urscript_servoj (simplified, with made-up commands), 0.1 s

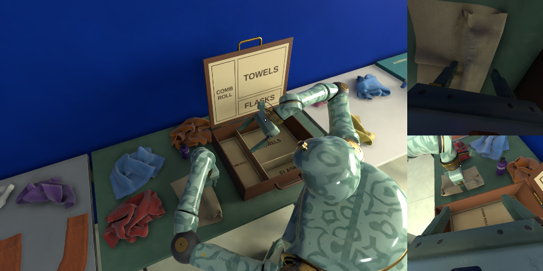R joints 127 75 -84 141 -103 63 6, 464 -163 201, 50 59 -64, 76 -65 0, 110. L joints 98 15 -75 91 125 -126 84, 547 33 29, 0 -1 -100, -56 -83 0, 72. Torso joints 156. Base. Camera 252 423 924, 39 -53 -75, -84 -55 -5
right: servoj([2.2086, 1.3121, -1.4593, 2.4646, -1.7942, 1.1015, 0.1013])
right: rq_move(0)
left: servoj([1.7080, 0.2671, -1.3165, 1.5839, 2.1757, -2.2073, 1.4599])
left: rq_move(87)
set_torso([0.156])
set_base([0.000, 0.000, 0.0000])

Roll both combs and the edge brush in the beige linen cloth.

right: servoj([2.2039, 1.3126, -1.4632, 2.4647, -1.7977, 1.0968, 0.1019])
left: servoj([1.6586, 0.2622, -1.2912, 1.5808, 2.1358, -2.2219, 1.4552])
set_torso([0.157])
set_base([0.000, 0.000, 0.0001])
